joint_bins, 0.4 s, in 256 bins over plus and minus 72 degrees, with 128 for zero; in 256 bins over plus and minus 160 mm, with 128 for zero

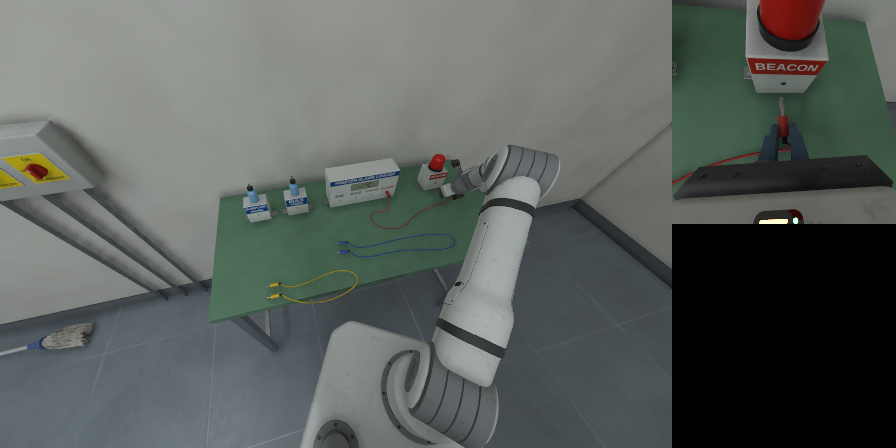R joints 11 58 75 42 22 -81, 819 -88 42, 52 15 -84, 52 -84 17, 14. Torso joints 531. Base. Head 16 52. Camera -4 171 735, 60 17 -78, 28 -96 0

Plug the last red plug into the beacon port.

128 127 130 137 125 120 0 128 128 128 128 128 128
